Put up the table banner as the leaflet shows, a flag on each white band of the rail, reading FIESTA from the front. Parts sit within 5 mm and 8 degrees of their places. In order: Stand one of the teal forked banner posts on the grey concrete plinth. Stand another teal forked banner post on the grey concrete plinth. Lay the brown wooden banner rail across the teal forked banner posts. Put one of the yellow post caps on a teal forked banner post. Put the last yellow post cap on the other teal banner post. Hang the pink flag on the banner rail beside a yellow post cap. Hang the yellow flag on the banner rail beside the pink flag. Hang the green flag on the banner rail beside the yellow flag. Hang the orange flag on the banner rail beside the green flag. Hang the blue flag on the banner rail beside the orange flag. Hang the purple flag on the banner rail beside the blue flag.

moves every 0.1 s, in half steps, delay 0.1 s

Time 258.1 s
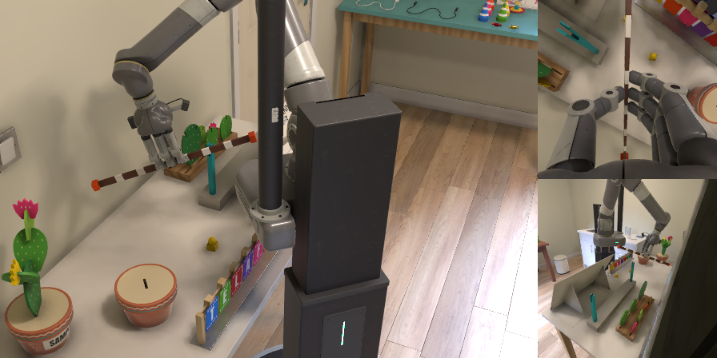C533 R441731639531595499495500400000t500486675i530508678m500509678r470510678e502609639

R572456592510570495500
R570458592510570497500
R566460590510568501500
R564460590511568504500
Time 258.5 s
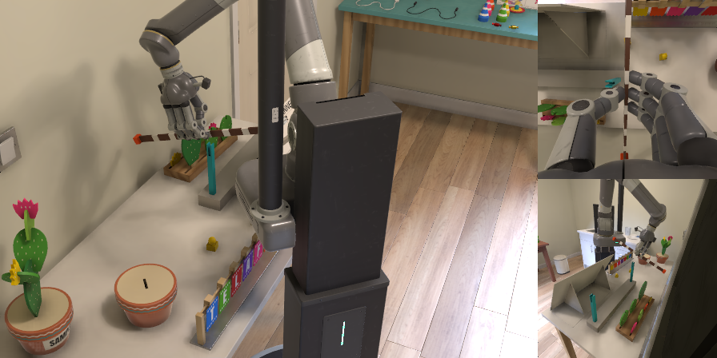C533 R454723656531595490450507414000t500486675i530508678m500509678r470510678e512604636

R562462589513568506500
R559466588514566507500
R554470588516566508500e537490483
R551476585518566510500e534492486
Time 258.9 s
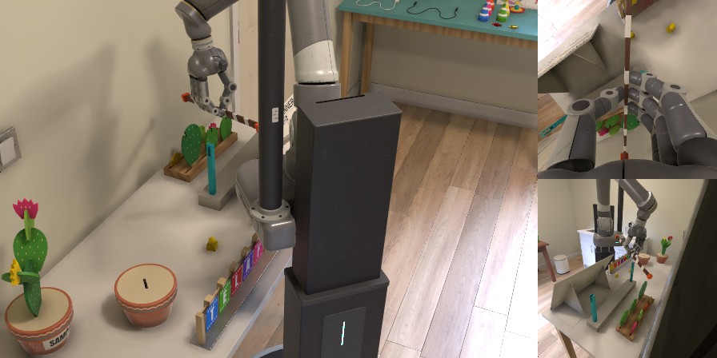C533 R468715676519597486413510452000t500486675i530508678m500509678r470510678e522600631

R549486586519564513500t500519491i500488494
R543496584519564513500
R535516577518560510500
R527538569516554510500
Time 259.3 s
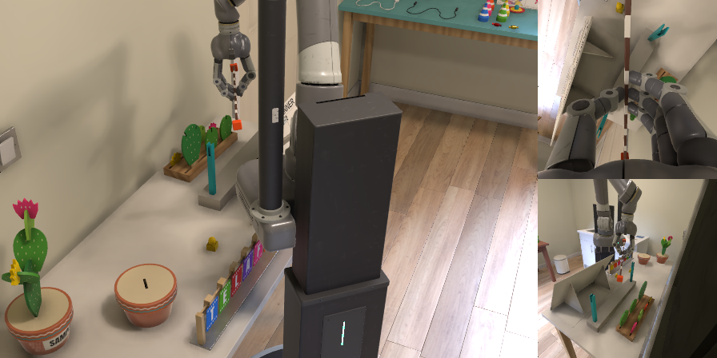C533 R478711696504600493400504502000t500485675i530508678m500509678r470510678e528599629

R515560554511542510500
R506576538508532509500
R499572521504522506500
R495556509503510503500
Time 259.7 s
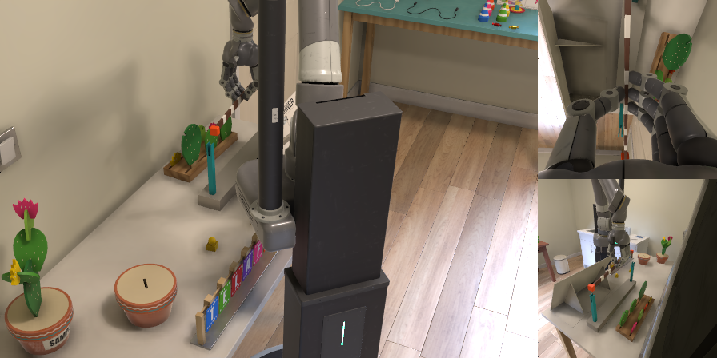C533 R482723709496600501407496536000t500485675i530508678m500509678r470510678e529603637

R496532501
R499512497502500501500
hold
R498500499
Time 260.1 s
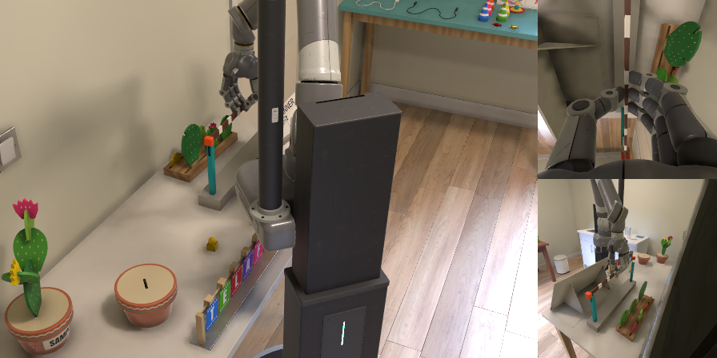C533 R481732710495600502409494541000t500485675i530508678m500509678r470510678e529605641

hold
hold
hold
R500502500500502500500
R498506499500504500500
